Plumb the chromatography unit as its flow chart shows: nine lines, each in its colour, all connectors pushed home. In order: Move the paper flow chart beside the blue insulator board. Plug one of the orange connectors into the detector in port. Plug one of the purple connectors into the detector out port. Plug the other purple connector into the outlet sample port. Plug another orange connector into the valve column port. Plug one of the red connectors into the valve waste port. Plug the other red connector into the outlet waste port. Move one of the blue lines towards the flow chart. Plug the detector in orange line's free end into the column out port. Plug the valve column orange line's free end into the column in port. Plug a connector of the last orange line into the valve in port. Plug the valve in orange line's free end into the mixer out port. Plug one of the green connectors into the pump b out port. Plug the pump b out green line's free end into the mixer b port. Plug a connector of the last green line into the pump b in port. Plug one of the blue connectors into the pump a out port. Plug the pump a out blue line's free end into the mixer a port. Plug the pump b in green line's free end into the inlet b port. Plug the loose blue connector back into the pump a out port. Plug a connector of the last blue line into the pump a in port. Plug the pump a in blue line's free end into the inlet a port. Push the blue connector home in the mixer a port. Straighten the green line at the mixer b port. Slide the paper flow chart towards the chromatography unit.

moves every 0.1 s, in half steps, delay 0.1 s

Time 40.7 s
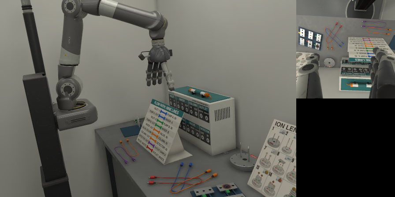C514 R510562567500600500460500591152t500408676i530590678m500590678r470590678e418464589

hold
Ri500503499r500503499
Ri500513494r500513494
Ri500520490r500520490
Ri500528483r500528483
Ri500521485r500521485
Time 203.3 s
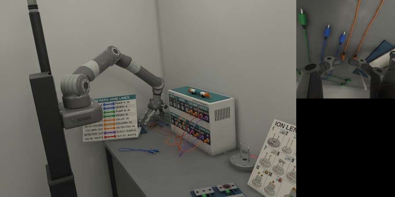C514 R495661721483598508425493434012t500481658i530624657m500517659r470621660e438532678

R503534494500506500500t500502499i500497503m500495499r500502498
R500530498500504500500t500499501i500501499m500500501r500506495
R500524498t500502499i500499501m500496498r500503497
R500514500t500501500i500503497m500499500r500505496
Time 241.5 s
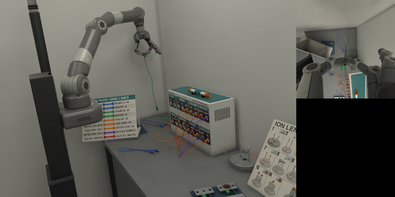C514 R489542742507599512596490527000t500485657i530603673m500507660r470603672e427489654

hold
hold
hold
hold
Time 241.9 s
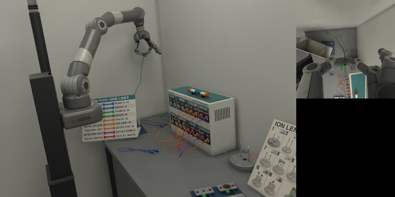C514 R489542742507599512596490527000t500485657i530603673m500507660r470603672e427489654

hold
hold
hold
hold
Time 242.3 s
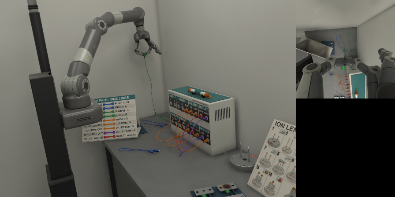C514 R489542742507599512596490527000t500485657i530603673m500507660r470603672e427489654

hold
hold
hold
hold
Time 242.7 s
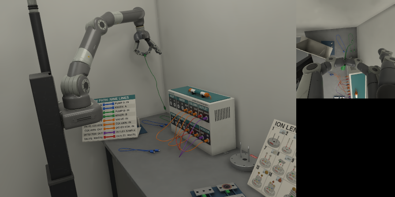C514 R489542742507599512596490527000t500485657i530603673m500507660r470603672e427489654

hold
hold
hold
hold
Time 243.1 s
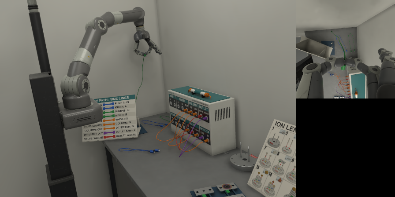C514 R489542742507599512596490527000t500485657i530603673m500507660r470603672e427489654

hold
hold
hold
hold
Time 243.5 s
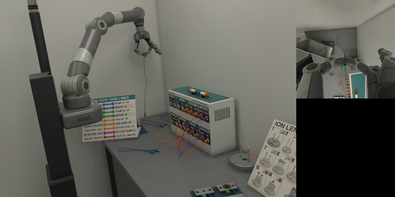C514 R489542742507599512596490527000t500485657i530603673m500507660r470603672e427489654

hold
hold
hold
hold
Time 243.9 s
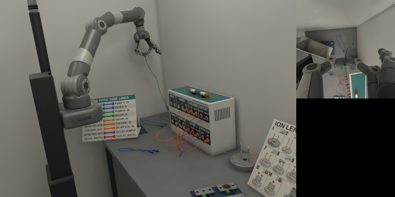C514 R489542742507599512596490527000t500485657i530603673m500507660r470603672e427489654

hold
hold
hold
hold
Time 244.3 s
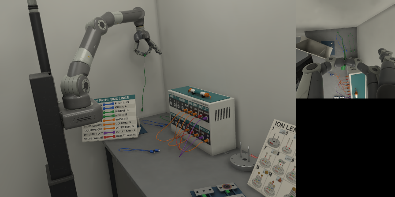C514 R489542742507599512596490527000t500485657i530603673m500507660r470603672e427489654

hold
hold
hold
hold
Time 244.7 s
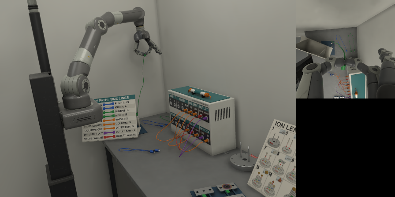C514 R489542742507599512596490527000t500485657i530603673m500507660r470603672e427489654

hold
hold
hold
hold
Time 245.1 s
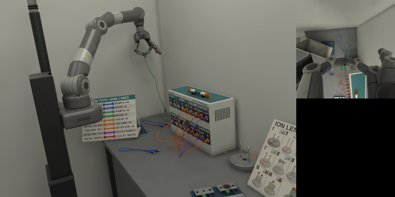C514 R489542742507599512596490527000t500485657i530603673m500507660r470603672e427489654

hold
hold
hold
hold
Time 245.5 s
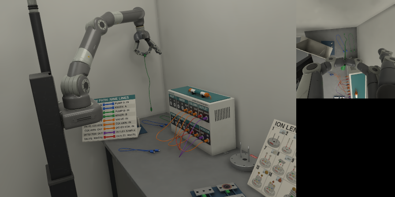C514 R489542742507599512596490527000t500485657i530603673m500507660r470603672e427489654

hold
hold
hold
hold
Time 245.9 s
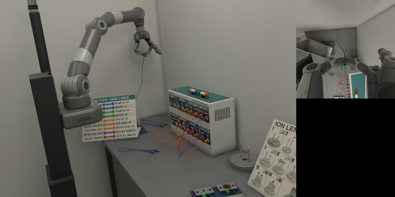C514 R489542742507599512596490527000t500485657i530603673m500507660r470603672e427489654

hold
hold
hold
hold
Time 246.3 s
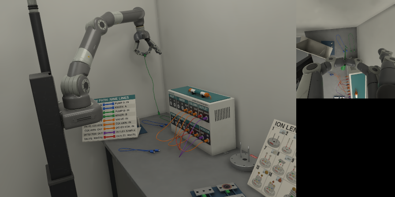C514 R489542742507599512596490527000t500485657i530603673m500507660r470603672e427489654

hold
hold
hold
hold
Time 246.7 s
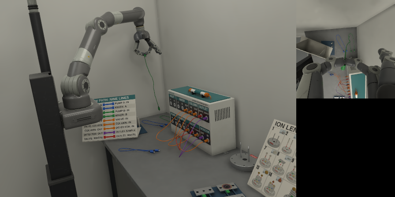C514 R489542742507599512596490527000t500485657i530603673m500507660r470603672e427489654

hold
hold
hold
hold
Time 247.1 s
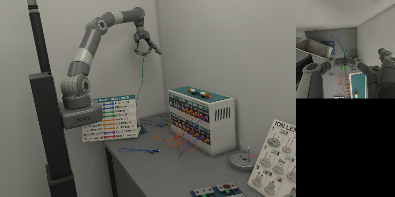C514 R489542742507599512596490527000t500485657i530603673m500507660r470603672e427489654

hold
hold
hold
hold
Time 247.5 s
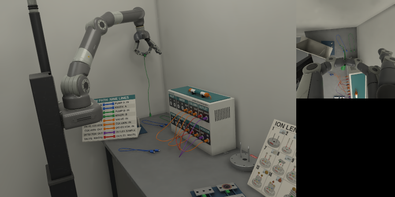C514 R489542742507599512596490527000t500485657i530603673m500507660r470603672e427489654

hold
hold
hold
hold
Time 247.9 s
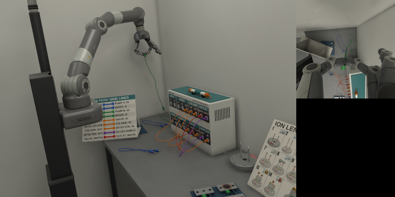C514 R489542742507599512596490527000t500485657i530603673m500507660r470603672e427489654

hold
hold
hold
hold
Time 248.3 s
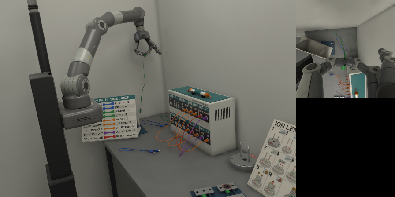C514 R489542742507599512596490527000t500485657i530603673m500507660r470603672e427489654

hold
hold
hold
hold
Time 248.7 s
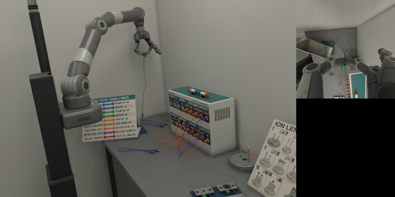C514 R489542742507599512596490527000t500485657i530603673m500507660r470603672e427489654

hold
hold
hold
hold
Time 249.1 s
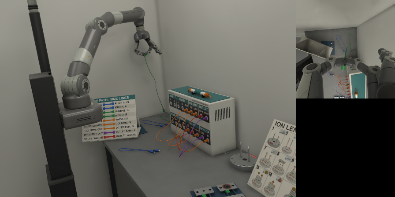C514 R489542742507599512596490527000t500485657i530603673m500507660r470603672e427489654

hold
hold
hold
hold
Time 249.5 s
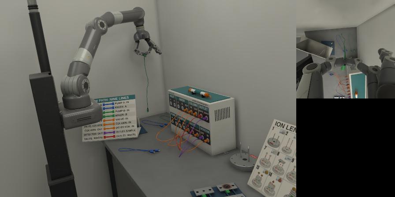C514 R489542742507599512596490527000t500485657i530603673m500507660r470603672e427489654

hold
hold
hold
hold
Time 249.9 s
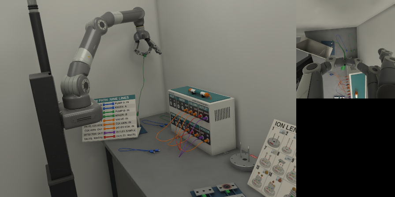C514 R489542742507599512596490527000t500485657i530603673m500507660r470603672e427489654

hold
hold
hold
hold
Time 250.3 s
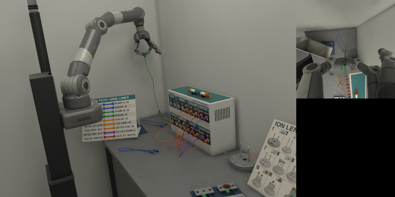C514 R489542742507599512596490527000t500485657i530603673m500507660r470603672e427489654

hold
hold
hold
hold
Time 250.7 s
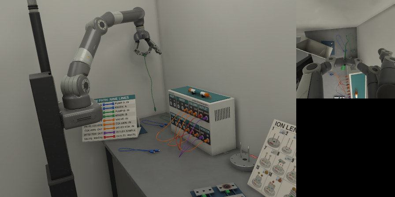C514 R489542742507599512596490527000t500485657i530603673m500507660r470603672e427489654

hold
hold
hold
hold
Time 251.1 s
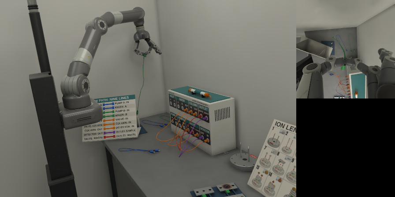C514 R489542742507599512596490527000t500485657i530603673m500507660r470603672e427489654

hold
hold
hold
hold
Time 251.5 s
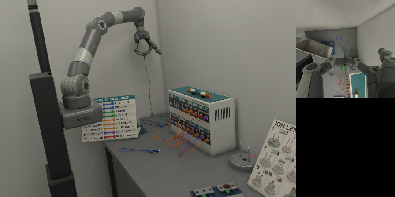C514 R489542742507599512596490527000t500485657i530603673m500507660r470603672e427489654

hold
hold
hold
hold
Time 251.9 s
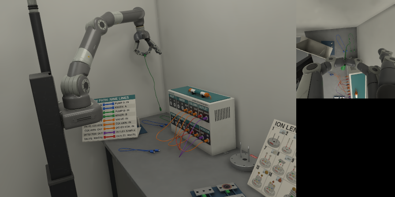C514 R489542742507599512596490527000t500485657i530603673m500507660r470603672e427489654

hold
hold
hold
hold
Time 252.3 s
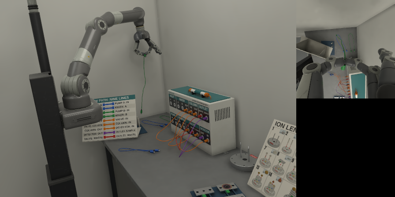C514 R489542742507599512596490527000t500485657i530603673m500507660r470603672e427489654

hold
hold
hold
hold
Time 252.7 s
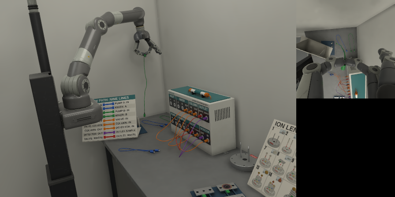C514 R489542742507599512596490527000t500485657i530603673m500507660r470603672e427489654

hold
hold
hold
hold
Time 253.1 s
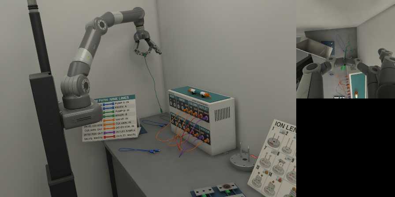C514 R489542742507599512596490527000t500485657i530603673m500507660r470603672e427489654

hold
hold
hold
hold
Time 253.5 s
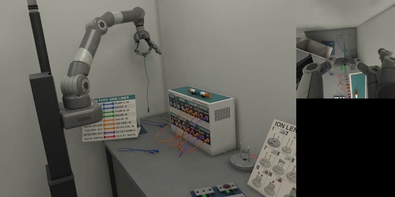C514 R489542742507599512596490527000t500485657i530603673m500507660r470603672e427489654

hold
hold
hold
hold
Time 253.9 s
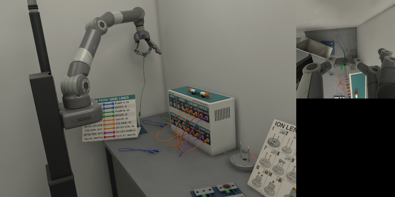C514 R489542742507599512596490527000t500485657i530603673m500507660r470603672e427489654

hold
hold
hold
hold
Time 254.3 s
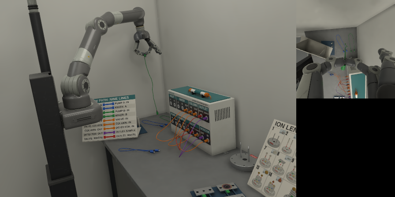C514 R489542742507599512596490527000t500485657i530603673m500507660r470603672e427489654

hold
hold
hold
hold
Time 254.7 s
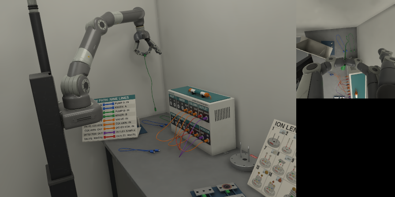C514 R489542742507599512596490527000t500485657i530603673m500507660r470603672e427489654

hold
hold
hold
hold
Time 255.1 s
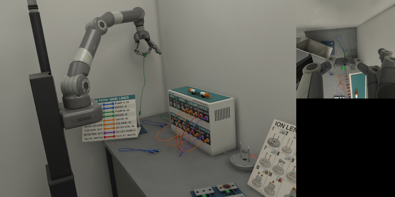C514 R489542742507599512596490527000t500485657i530603673m500507660r470603672e427489654

hold
hold
hold
hold
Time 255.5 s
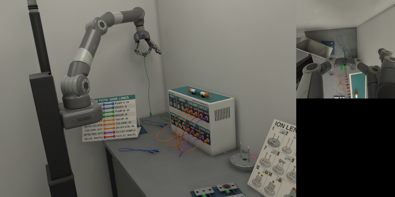C514 R489542742507599512596490527000t500485657i530603673m500507660r470603672e427489654

hold
hold
hold
hold
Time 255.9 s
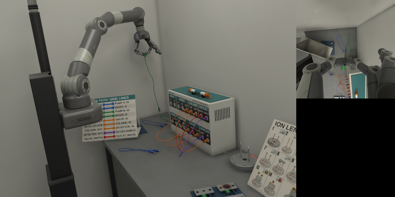C514 R489542742507599512596490527000t500485657i530603673m500507660r470603672e427489654

hold
hold
hold
hold
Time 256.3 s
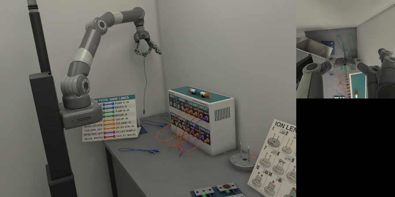C514 R489542742507599512596490527000t500485657i530603673m500507660r470603672e427489654

hold
hold
hold
hold
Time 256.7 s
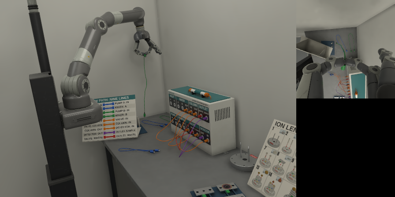C514 R489542742507599512596490527000t500485657i530603673m500507660r470603672e427489654

hold
hold
hold
hold
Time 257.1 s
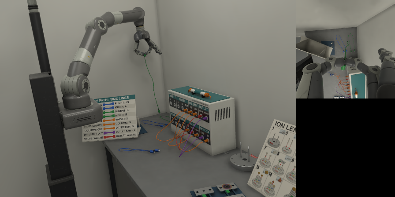C514 R489542742507599512596490527000t500485657i530603673m500507660r470603672e427489654

hold
hold
hold
hold
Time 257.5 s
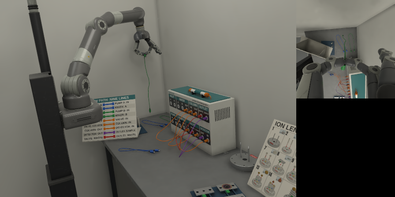C514 R489542742507599512596490527000t500485657i530603673m500507660r470603672e427489654

hold
R501482496500498498500
R503464493500496498500
R507446485500492498500
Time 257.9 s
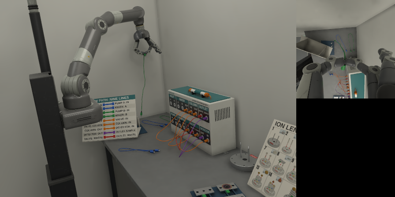C514 R489540741507599513596489528000t500485657i530603673m500507660r470603672e427489654

R512442478500490498500
R516448468501486496500
R517460463501482494500
R517476454501478494500i500499500r500499500
